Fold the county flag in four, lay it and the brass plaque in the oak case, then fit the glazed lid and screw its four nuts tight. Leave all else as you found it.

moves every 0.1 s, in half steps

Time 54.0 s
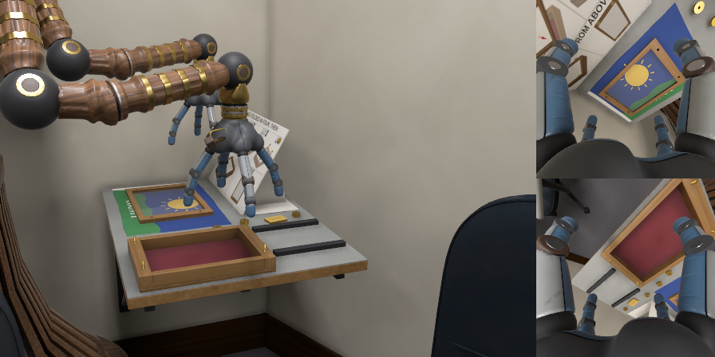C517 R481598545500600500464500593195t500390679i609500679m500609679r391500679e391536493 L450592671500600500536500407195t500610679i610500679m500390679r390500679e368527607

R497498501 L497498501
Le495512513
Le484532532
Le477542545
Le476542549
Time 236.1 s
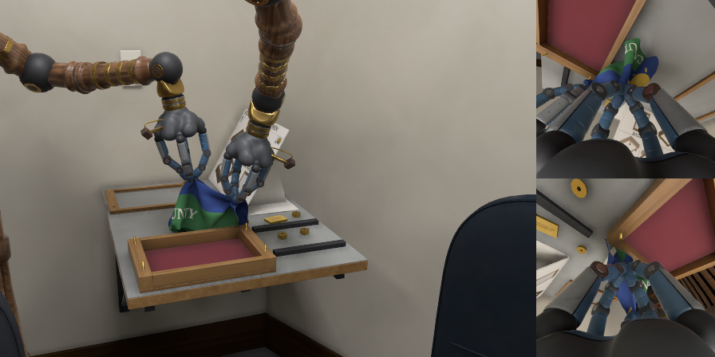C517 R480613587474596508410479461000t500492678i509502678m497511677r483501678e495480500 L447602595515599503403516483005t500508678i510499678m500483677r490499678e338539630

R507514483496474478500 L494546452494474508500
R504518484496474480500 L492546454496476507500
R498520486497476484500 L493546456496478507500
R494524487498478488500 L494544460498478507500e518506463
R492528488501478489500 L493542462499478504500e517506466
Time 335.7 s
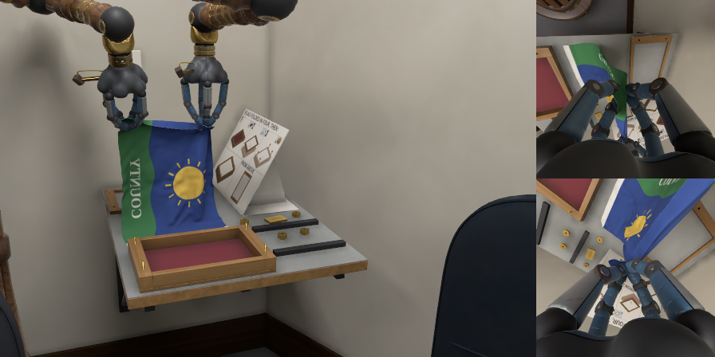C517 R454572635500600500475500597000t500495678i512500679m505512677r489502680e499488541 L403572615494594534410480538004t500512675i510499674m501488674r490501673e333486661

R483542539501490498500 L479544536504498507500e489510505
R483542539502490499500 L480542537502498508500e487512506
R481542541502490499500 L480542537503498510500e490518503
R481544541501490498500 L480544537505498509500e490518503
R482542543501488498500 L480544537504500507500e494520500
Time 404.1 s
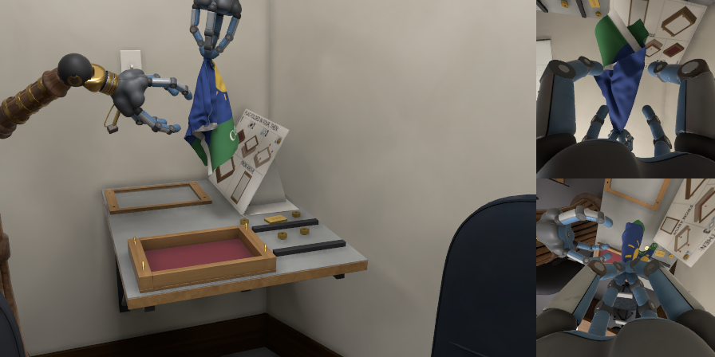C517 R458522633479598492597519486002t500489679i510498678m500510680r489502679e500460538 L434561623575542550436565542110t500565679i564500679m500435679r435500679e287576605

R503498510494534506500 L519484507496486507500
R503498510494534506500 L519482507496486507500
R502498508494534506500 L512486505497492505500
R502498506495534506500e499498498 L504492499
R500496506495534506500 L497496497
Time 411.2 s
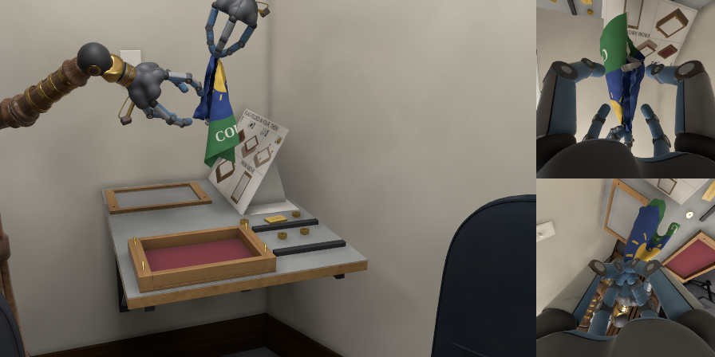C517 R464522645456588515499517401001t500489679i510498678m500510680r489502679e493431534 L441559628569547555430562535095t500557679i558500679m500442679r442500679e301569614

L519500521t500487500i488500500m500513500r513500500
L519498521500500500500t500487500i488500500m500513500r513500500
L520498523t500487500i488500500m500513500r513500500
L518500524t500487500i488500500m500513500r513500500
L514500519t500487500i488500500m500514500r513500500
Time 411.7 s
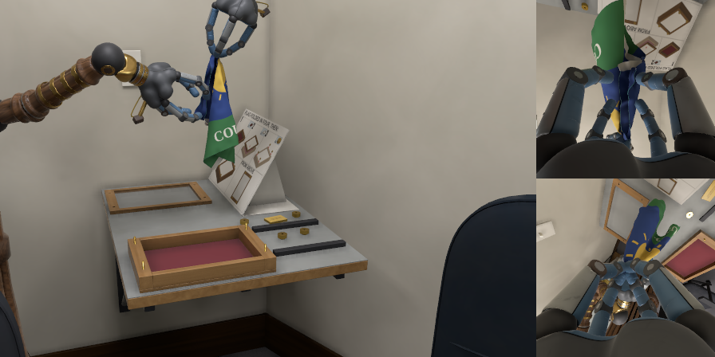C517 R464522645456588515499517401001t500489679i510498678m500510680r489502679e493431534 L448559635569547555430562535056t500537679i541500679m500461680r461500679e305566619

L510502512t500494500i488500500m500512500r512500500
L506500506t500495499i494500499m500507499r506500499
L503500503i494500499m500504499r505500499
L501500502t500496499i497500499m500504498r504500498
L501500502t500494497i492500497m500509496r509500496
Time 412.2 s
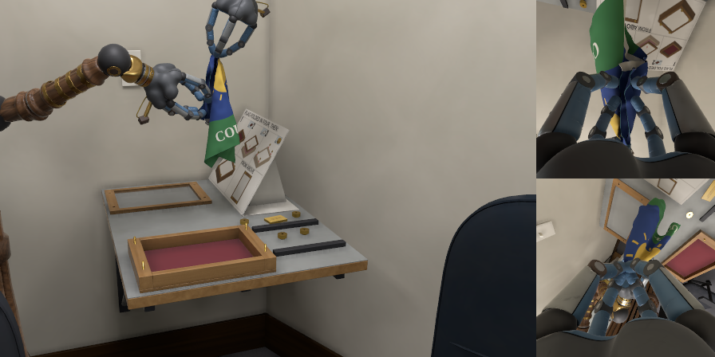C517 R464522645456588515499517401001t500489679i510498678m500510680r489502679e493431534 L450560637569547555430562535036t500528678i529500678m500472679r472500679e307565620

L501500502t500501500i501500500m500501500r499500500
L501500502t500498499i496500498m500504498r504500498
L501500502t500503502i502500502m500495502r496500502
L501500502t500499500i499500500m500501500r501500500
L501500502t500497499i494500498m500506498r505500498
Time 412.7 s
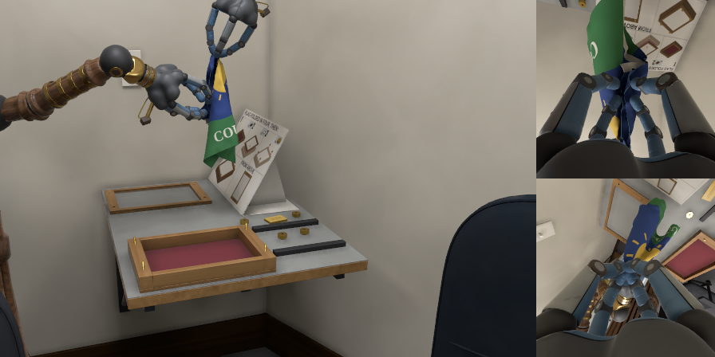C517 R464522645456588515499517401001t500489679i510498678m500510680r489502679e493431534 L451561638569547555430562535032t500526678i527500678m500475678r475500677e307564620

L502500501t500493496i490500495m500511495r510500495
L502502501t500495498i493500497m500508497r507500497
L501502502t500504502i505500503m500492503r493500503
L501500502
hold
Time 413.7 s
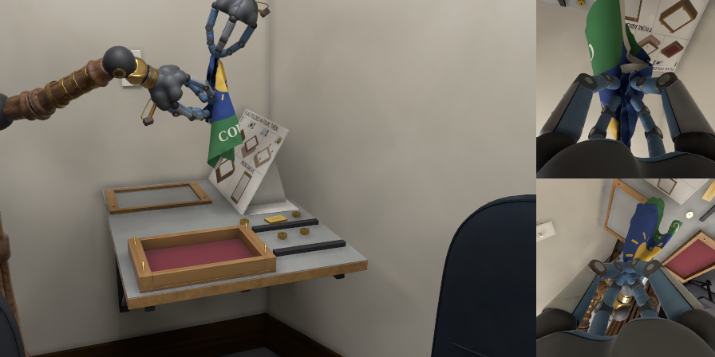C517 R464522645456588515499517401001t500489679i510498678m500510680r489502679e493431534 L453561639569547555430562535034t500527679i526500678m500473678r473500679e308564621

hold
hold
hold
hold
hold
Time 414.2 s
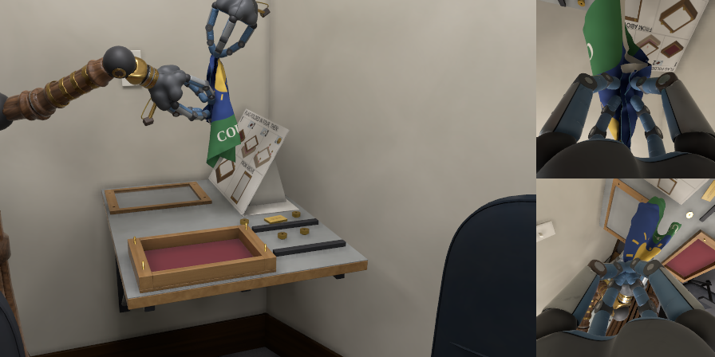C517 R464522645456588515499517401001t500489679i510498678m500510680r489502679e493431534 L453561639569547555430562535034t500527679i526500678m500473678r473500679e308564621

hold
hold
hold
hold
hold
hold
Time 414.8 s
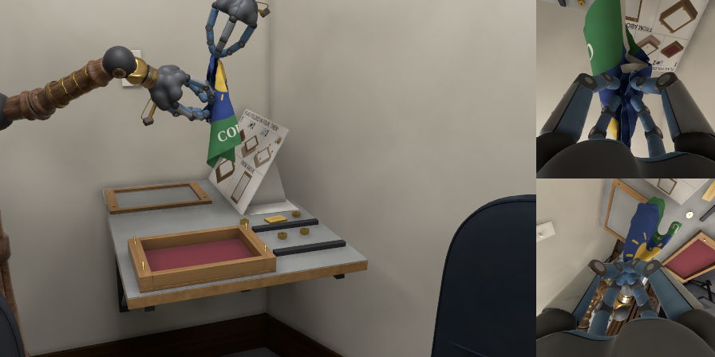C517 R464522645456588515499517401001t500489679i510498678m500510680r489502679e493431534 L453561639569547555430562535034t500527679i526500678m500473678r473500679e308564621

hold
hold
L498500499502492499500t500504500i505500500m500495500r496500500
L498500499503484497500t500510500i511500500m500490500r490500500
L499500496503482497500t500512500i513500500m500488500r488500500
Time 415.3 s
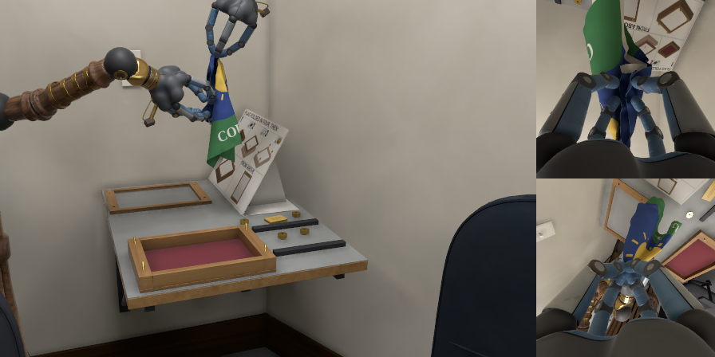C517 R464522645456588515499517401001t500489679i510498678m500510680r489502679e493431534 L453561640566546559429562532042t500531679i530500678m500470678r470500679e310564619

L499502498503482497500
L499500498503482497500
L499502498503482497500
L499500498503482497500
L499500498503482497500
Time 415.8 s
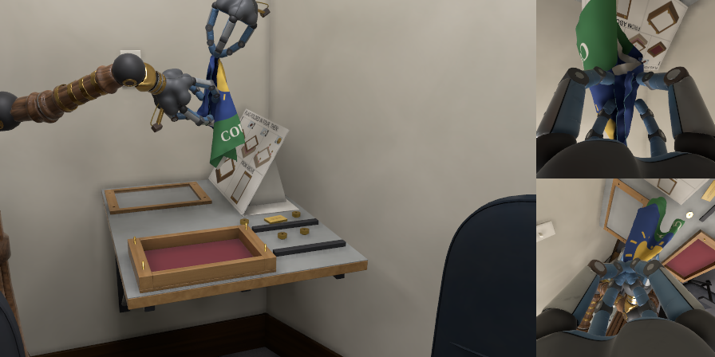C517 R464522645456588515499517401001t500489679i510498678m500510680r489502679e493431534 L453562640557543570426564521059t500539679i540500679m500461679r460500679e317563616

L499500498503482497500
L499502498504482499500
L499500498504482499500
L499500498503482497500
L499500498505482496500
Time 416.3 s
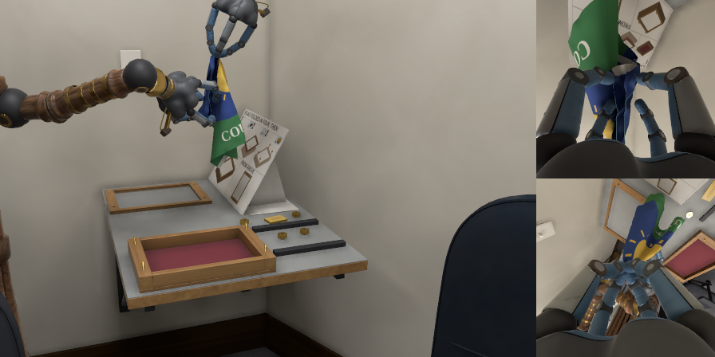C517 R464522645456588515499517401001t500489679i510498678m500510680r489502679e493431534 L453563640545539580425565510059t500539679i540500679m500461679r460500679e325560613

L499500496504484499500
L497500497502490499500
hold
hold
hold
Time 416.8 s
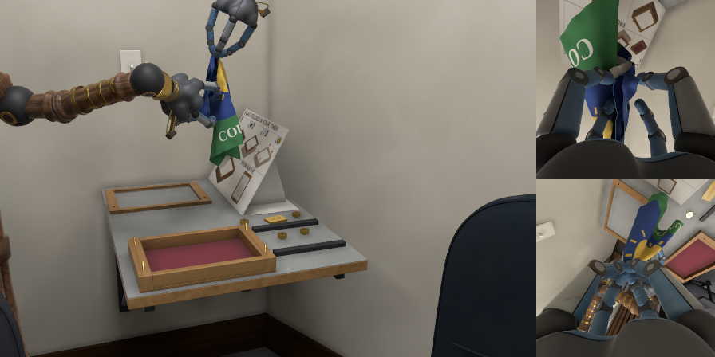C517 R464522645456588515499517401001t500489679i510498678m500510680r489502679e493431534 L453563640539537584425565505059t500539679i540500679m500461679r460500679e328558612

hold
hold
hold
hold
hold
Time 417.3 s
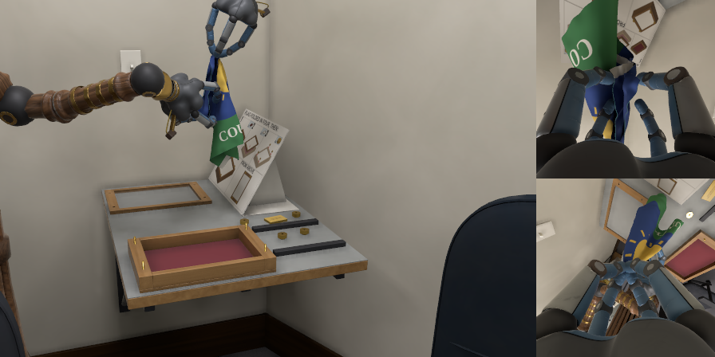C517 R464522645456588515499517401001t500489679i510498678m500510680r489502679e493431534 L453563640539538584424565506059t500539679i540500679m500461679r460500679e328558612

hold
hold
hold
hold
hold
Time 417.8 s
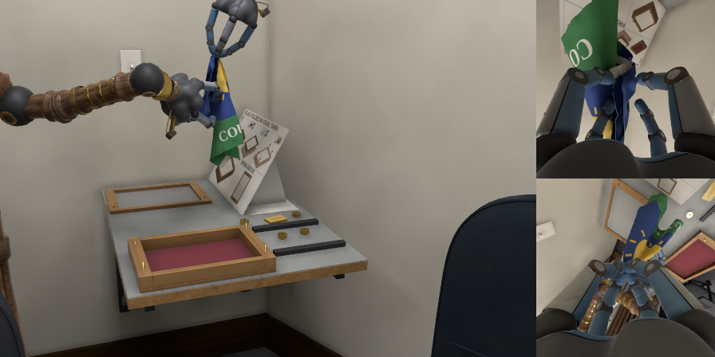C517 R464522645456588515499517401001t500489679i510498678m500510680r489502679e493431534 L453563640539538584424565506059t500539679i540500679m500461679r460500679e328558612

hold
hold
L498498501t500497500i497500500m500503500r503500500
L501500502t500496500i496500500m500504500r505500500
L501500502t500496500i496500500m500504500
L501500502t500496500i496500500m500504500r505500500
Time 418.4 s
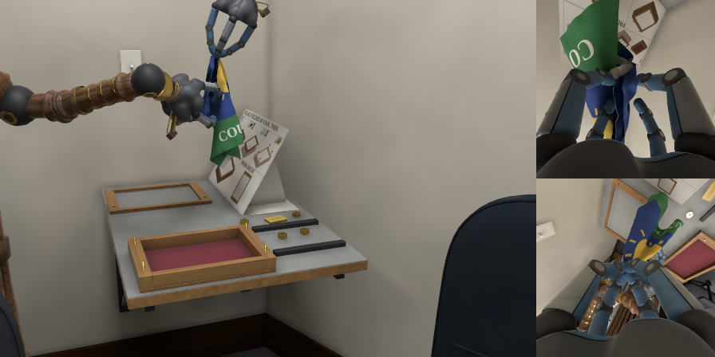C517 R464522645456588515499517401001t500489679i510498678m500510680r489502679e493431534 L454564641539538584424565506053t500536679i537500679m500464679r464500679e329558612

L501500502t500496500i496500500m500504500r505500500
L499500502t500496500i496500500m500504500r505500500
L499500502t500496500i496500500m500504500r505500500
Lt500496500i495500500m500504500r505500500
L500498500t500496500m500504500r505500500
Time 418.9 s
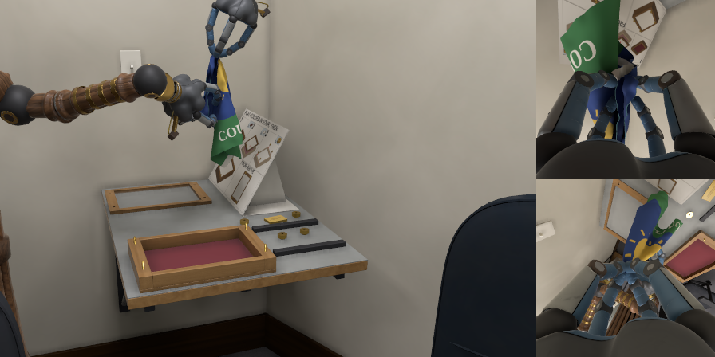C517 R464522645456588515499517401001t500489679i510498678m500510680r489502679e493431534 L454564642539538584424565506041t500530679i531500679m500469679r471500679e329558612

Lt500496500i495500500m500504500r505500500
L498498499t500496500i495500500m500505500r505500500
Lt500496500i495500500m500505500r506500500
Lt500496500i495500500m500505500r506500500
Lt500496500i495500500m500505500r506500499
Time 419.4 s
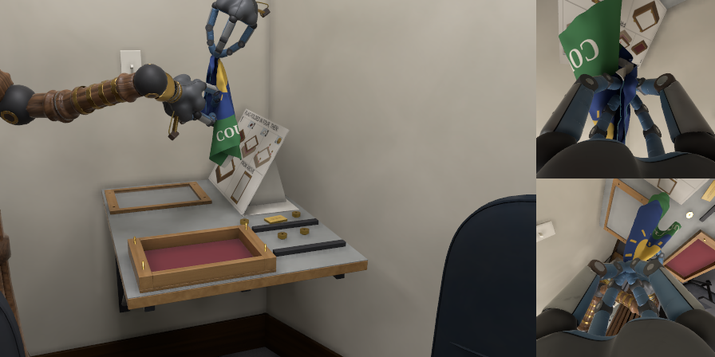C517 R464522645456588515499517401001t500489679i510498678m500510680r489502679e493431534 L455564642539538584424565506028t500524679i525500679m500476679r478500679e329558612

Lt500496500i495500500m500505500r506500499
Lt500496500i495500500m500505500r506500500
Lt500496500i495500500m500505500
Lt500496500i495500500m500505500r505500500
Lt500496501i494500500m500505500r506500500
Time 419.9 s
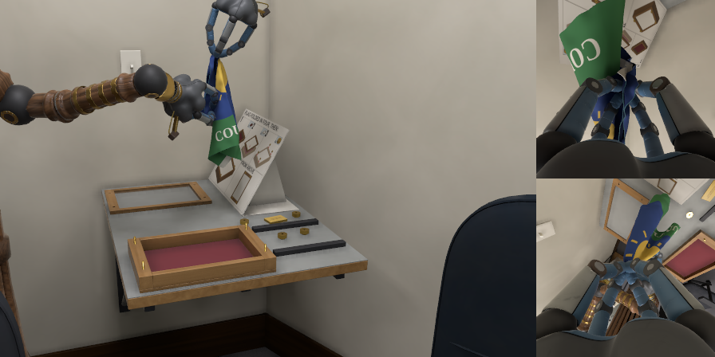C517 R464522645456588515499517401001t500489679i510498678m500510680r489502679e493431534 L455564642539538584424565506016t500518679i518500679m500482679r486500679e329558612

Lt500495501i494500500m500506500r506500500
Lt500495500i494500500m500506500r506500500
Lt500494499i493500499m500507499r508500501
Lt500493499i492500499m499508499r509499500
Lt500493499i490501500m499510499r510499498
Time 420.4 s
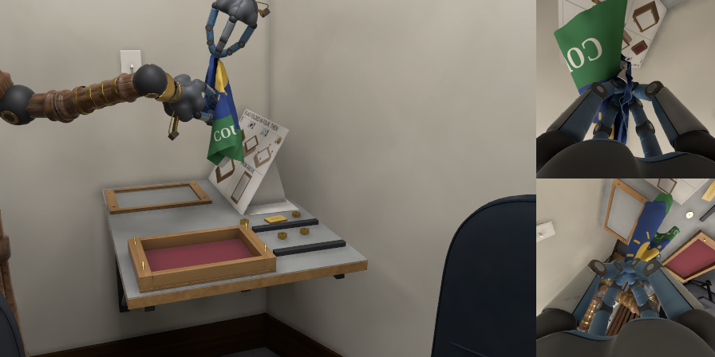C517 R464522645456588515499517401001t500489679i510498678m500510680r489502679e493431534 L455564642539538584424565506008t500513681i513499681m501486682r489501684e329558612

Lt500491498i496501497m499506498
Lt500489498m499505496
Lt500488494i483502492m498517492r516498492
Lt500481488i468503486m498532485r530500483
Lt500474481i456503476m498545475r542501473
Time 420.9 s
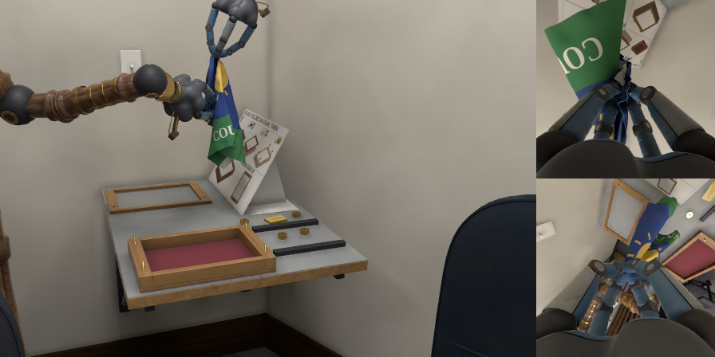C517 R464522645456588515499517401001t500489679i510498678m500510680r489502679e493431534 L455564642539538584424565506004t500511682i512497683m502487683r490501684e329558612

Lt500471480i455503472m498545472r544499470
Lm498544471
hold
hold
hold
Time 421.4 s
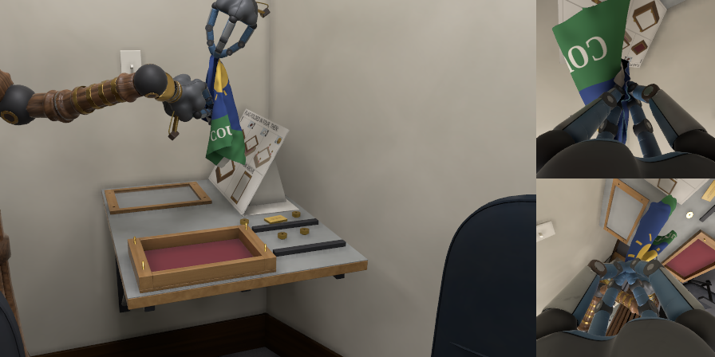C517 R464522645456588515499517401001t500489679i510498678m500510680r489502679e493431534 L455564642539537584425565506003t500513682i511499684m501490684r490503684e329558612

Li455501471
hold
hold
hold
hold
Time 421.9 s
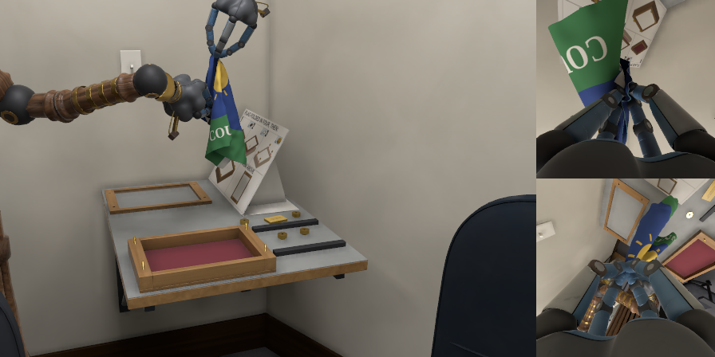C517 R464522645456588515499517401001t500489679i510498678m500510680r489502679e493431534 L455564642538537584424565506003t500512682i510498684m501490684r490503684e329558612

Li456502471
Lr545497470
hold
hold
hold
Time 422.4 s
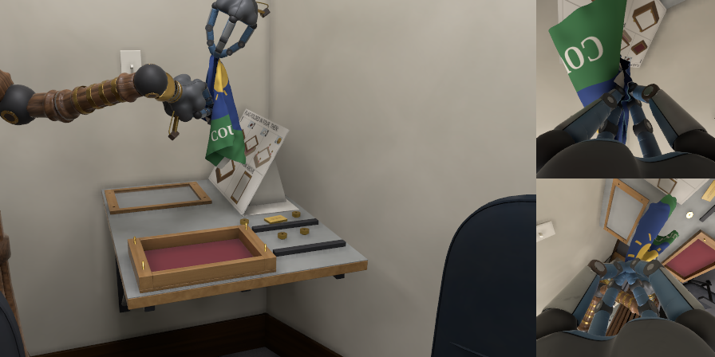C517 R464522645456588515499517401001t500489679i510498678m500510680r489502679e493431534 L455564642538538584424565505003t500512682i510498684m500489684r490503684e329558612

hold
hold
hold
hold
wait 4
R496504493503486497500 L486498490496506501500
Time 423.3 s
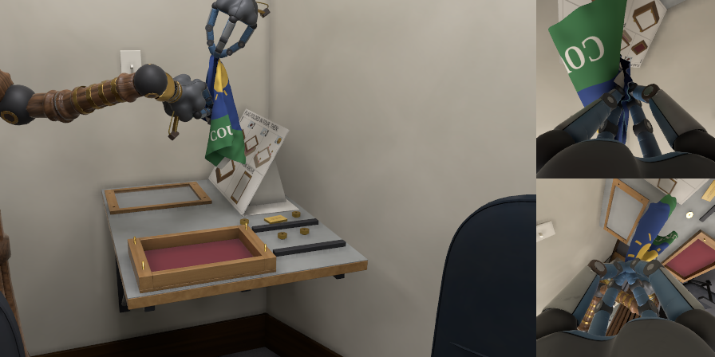C517 R464522645456588515499517401001t500489679i510498678m500510680r489502679e493431534 L455564642539538584424565506003t500512682i510498684m500489684r490503684e329558612

R494510487508472493500 L475496480493512504500
R492512486510468493500 L470496478492514507500
R491512484508468493500 L471496480494514506500
R493512483508468491500 L473498479493514504500e473512506
R493512485508468491500 L473496479491514505500
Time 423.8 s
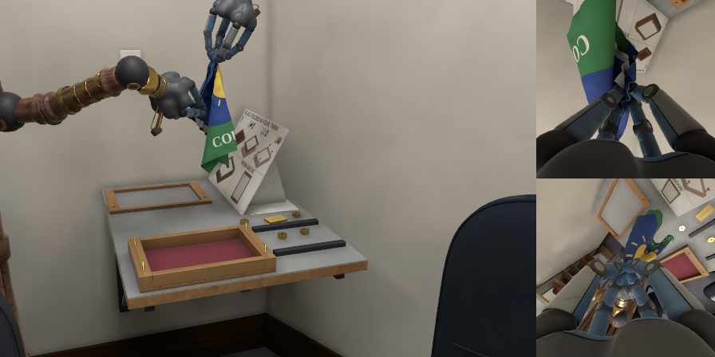C517 R463526642458590510528524407001t500489679i510498678m500510680r489502679e495436533 L448564636547545576422562511003t500512682i510498684m500489684r490503684e320563613

R492514486508468493500e505516503 L473496479492514507500
R492514486510468493500 L473498479492512507500
R493512483510468491500 L473496479492512507500
R493512483508468491500 L473496479492514507500
R492512486508468493500 L475496478492514507500
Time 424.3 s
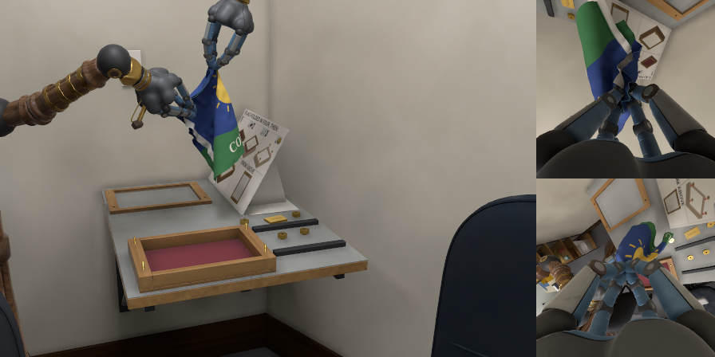C517 R461530638463593506557528422002t500489679i510498678m500510680r490502679e496439533 L442564630553554565420558516003t500512682i510498684m500489684r490503684e312567612

R492512486508468493500 L475496480491514505500
R493514483510468493500e504514499 L475498478491514505500
R492516481508468493500e504512499 L475496478492514507500
R492516481508468493500e505516496 L475494478492514507500
R494516481508468493500e505518494 L477494478492512507500
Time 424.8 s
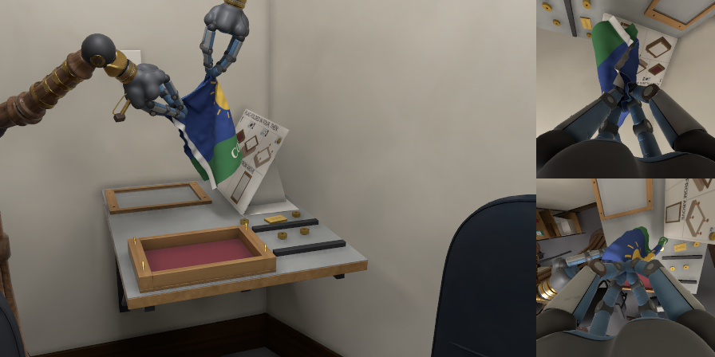C517 R460535634467595503579529446002t500489679i511497678m501511680r490503679e497442532 L435563625558562553420555523003t500512682i510497684m500489684r490503684e306569611

R494518479508468493500e505520494 L478494477491512511500
R494520481507468496500e505520496 L481492479492512515500
R494520481507466496500 L482490476491512517500
R492520480507466496500 L482492476489510518500
R492520480505466496500 L483488478488510516500
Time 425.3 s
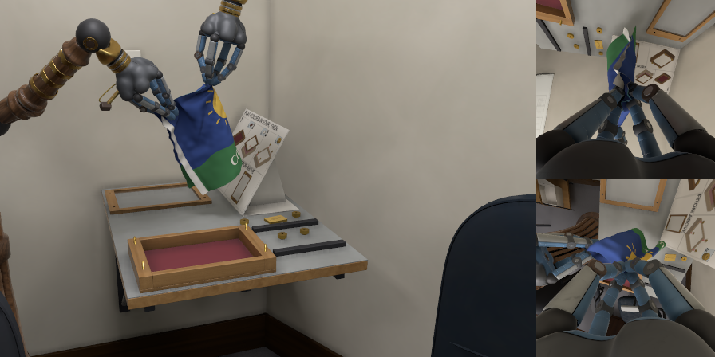C517 R459541629471596500593528476002t500489679i511497678m502511680r491503679e498447530 L430562618554574541416546527003t500512682i510497684m500489684r490503684e309567614

R492520480505466494500 L482488476488512516500
R492520480505468496500 L483490478491512517500
R492520480505468496500 L483490478491510517500
R494522479505466496500e503516497 L484490476489510518500
R494522479505466496500e502510499 L484488476489512518500
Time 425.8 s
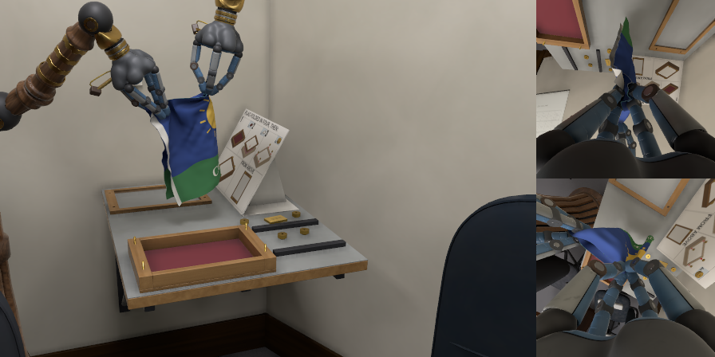C517 R458546624475597496597525505002t500489679i511497678m502510680r491503679e499452529 L426560612546584529413537532003t500512682i510497684m500489684r490503684e315563618

R494522479505466494500 L483488478489512518500
R494522479506466494500 L485490477489512518500e528470525
R492522480507466496500 L486490475491512517500e524448559
R494522479505468496500 L484490476491510517500e521432582
R494522479505468496500 L483490480489510518500e518432574
